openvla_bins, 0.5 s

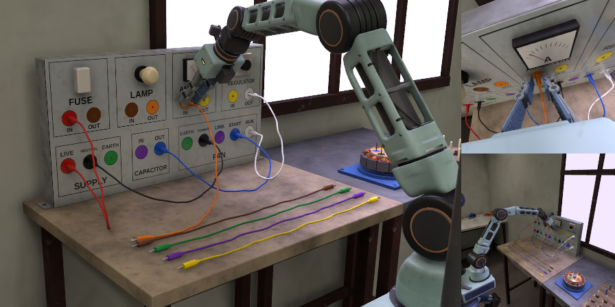R -98 -140 1504, -47 52 71, 77 -15 62, 24. Base. Camera 504, 2 -96 -28

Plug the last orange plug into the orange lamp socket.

142 116 101 128 118 125 44 128 128 128
